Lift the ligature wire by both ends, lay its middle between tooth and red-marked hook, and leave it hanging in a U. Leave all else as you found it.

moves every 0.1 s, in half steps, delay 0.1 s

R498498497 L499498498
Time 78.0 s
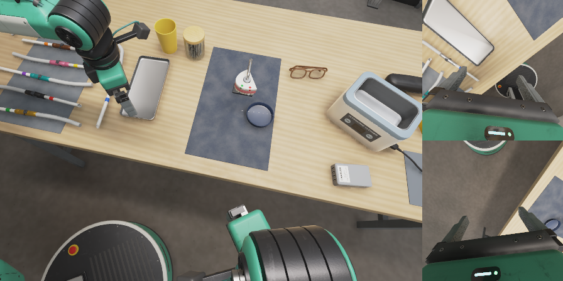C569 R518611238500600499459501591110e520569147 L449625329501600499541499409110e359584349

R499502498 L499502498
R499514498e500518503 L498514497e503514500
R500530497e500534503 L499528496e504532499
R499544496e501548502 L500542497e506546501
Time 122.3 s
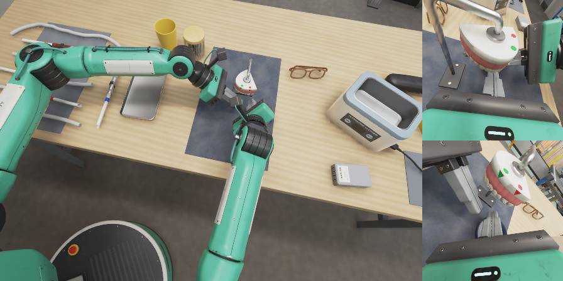C569 R537656341514553584569434530015e495632208 L526654342580555475479486403015e390627350

R498496497
hold
hold
hold
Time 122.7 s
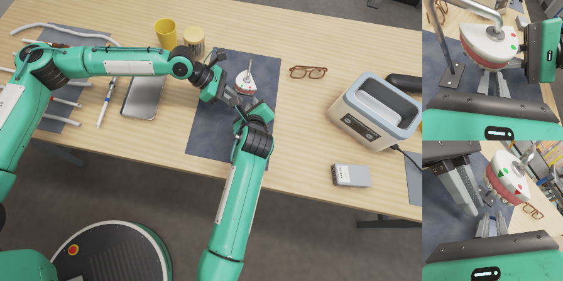C569 R537656341514553584569434530015e495632208 L526654341580555475479485403015e390627350

R497492490 L494494499
R495488484 L488488501
R495484474 L480482503
R493478468 L472478506
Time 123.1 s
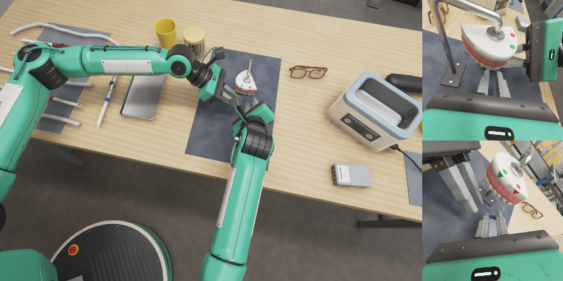C569 R536655338514553584569434530015e499631204 L524653342580555475479485403015e387626350

R492470456 L463470511
R490464450500500500535 L454462512500500500535
R491452442 L447450513
R488442441 L447440513
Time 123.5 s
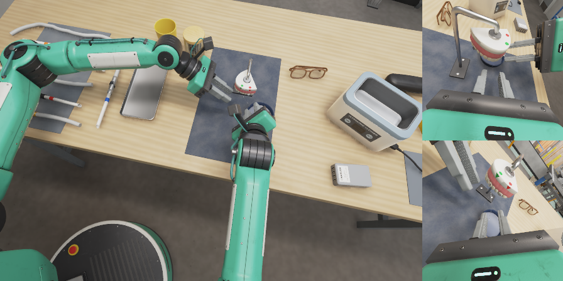C569 R535647329515553584569434530044e508628192 L515645345580555475480485403047e379625351

R491442449 L454442512
R493450460 L466448508e477486500
R496470478 L482470503e492486499
L494488499e500496500
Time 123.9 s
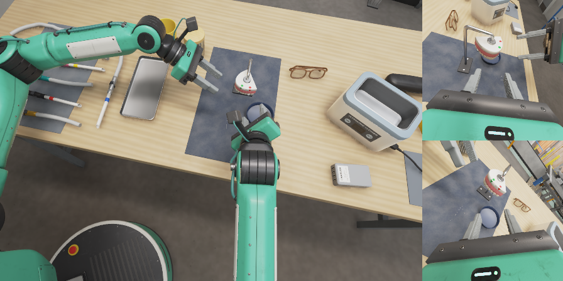C569 R533637321514553584569434530050e513622183 L507635347580555475479485403050e373621351

Le503506500
hold
hold
hold
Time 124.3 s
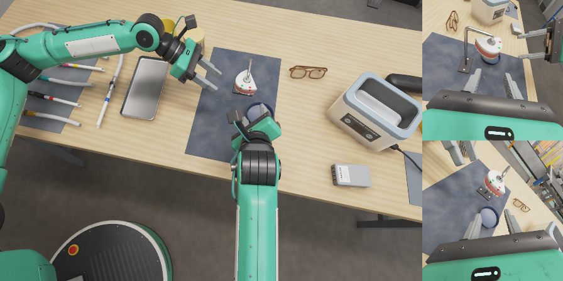C569 R533638321514553584569434530050e513622183 L507635347580555475479485403050e373622351

hold
hold
R499496498
hold
R499498498
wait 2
L498504501505506504500
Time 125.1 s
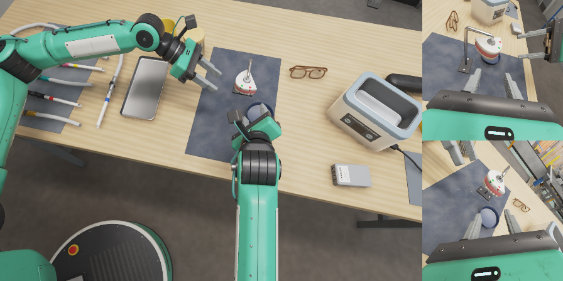C569 R533638321514553584569434530050e513622184 L507635347580555475479485403050e373622351

L498512504513514508500
L500518507518522511500
L501520512522526513500
L502520513524526515500
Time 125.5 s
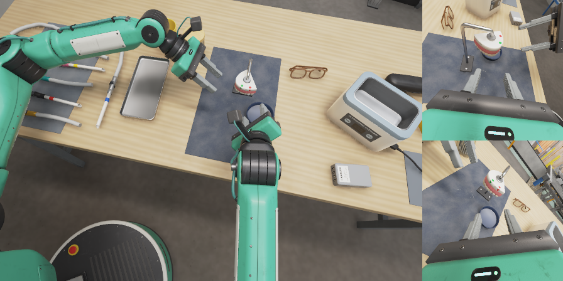C569 R533638321514553584569434530050e513622184 L507640350570565471464497407050e378622351

L502520513525526516480
L502520513525526516500e546486495
L504520515524526515500
L504518515524526515500
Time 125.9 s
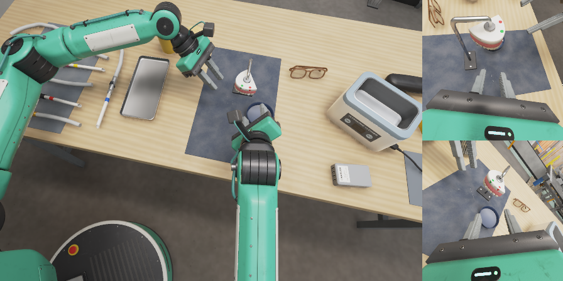C569 R533638321514553584569434530050e513622184 L508644353558576471448506415030e387619350

L504520515525526516500
L505520514525526516500
L506520515524526515500
L508520514525528513500
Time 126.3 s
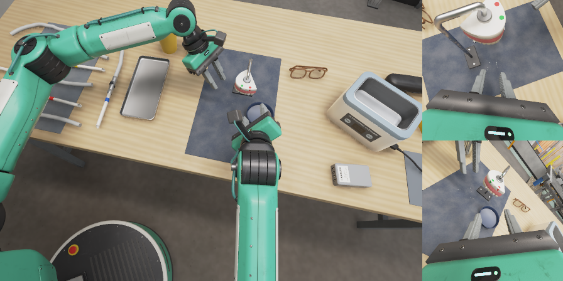C569 R533638321514553584569434530050e513622184 L510649357543587475431513428030e397618348

L507520512525528513500
L507518510525526516500
L509518508525526516500
L509518506524524515500e547484482
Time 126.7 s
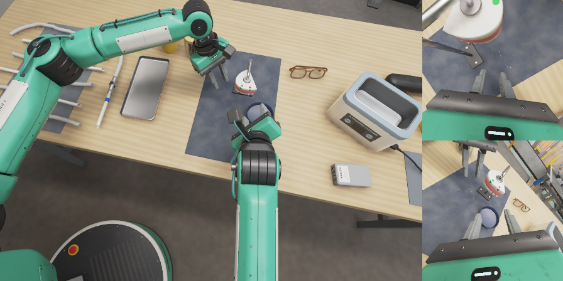C569 R533638321514553584569434530050e513622184 L512654359529594484417516447030e407616345

L508518504521522511500e539490485
L507510502517518510500e535494486
L504508499513514508500
hold
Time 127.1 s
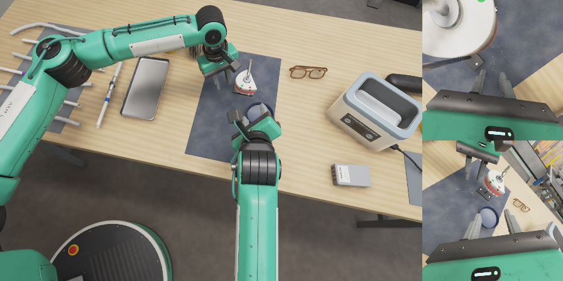C569 R533638321514553584569434530050e513623184 L513657360520598493409516461030e412614342

hold
L498498497500500500500
hold
L500500497498500501497
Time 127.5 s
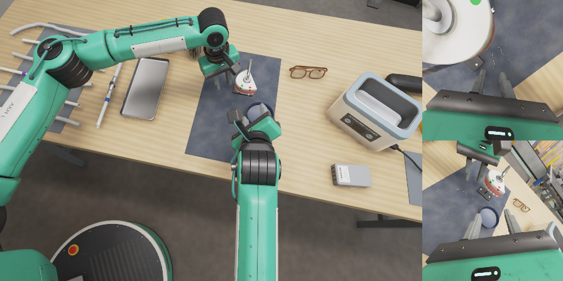C569 R533638321514553584569434530050e513622184 L513658360520598493409516462030e412614342

L502506496495496504496
L502516493492494506497
L503524490491494504500
L504528492492496503497
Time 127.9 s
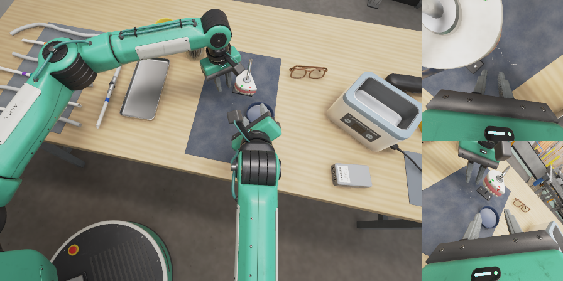C569 R533638321514553584569434530050e513623184 L514661359517598489410510458024e415615341

L502524493494498502500
L501518494498498501497
L501510494
L501506494500500500497
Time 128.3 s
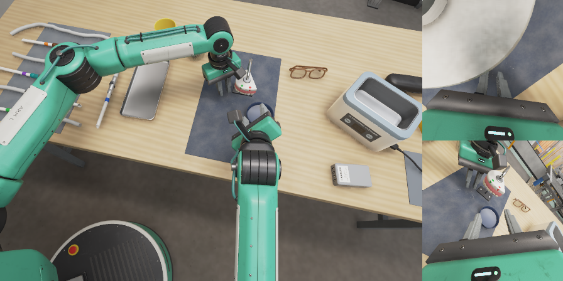C569 R533638321514553584569434530050e513623184 L515666359516598487410508457018e416618341

hold
hold
hold
L500502497502500499497
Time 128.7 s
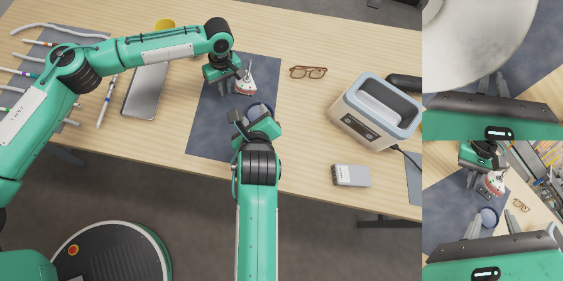C569 R533638321514553584569434530050e513623184 L515666359515598486410508457015e417618341

hold
L500502497500500500497
hold
L500502497500500500497
